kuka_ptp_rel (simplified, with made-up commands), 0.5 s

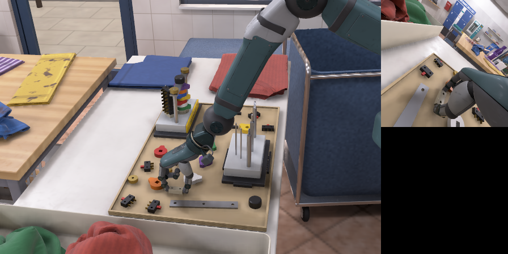R joints 39 53 102 -12 5, 530 -362 23, 4 4 -100, 72 -69 0, 20, tips 13 22 125, 15 71 126, 7 44 69. Torso joints 695. Base. Camera 932 547 805, -38 -77 -52, -88 48 -5

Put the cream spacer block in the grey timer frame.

PTP_REL {A1 1.62, A2 1.88, A3 7.22, A4 -18.20, A5 35.63}
GRIP(5.0)
SET_thumb({thumb_x 1.0, thumb_y 0.0, thumb_z -0.3})
SET_middle({middle_x 0.0, middle_y 0.0, middle_z -1.1})
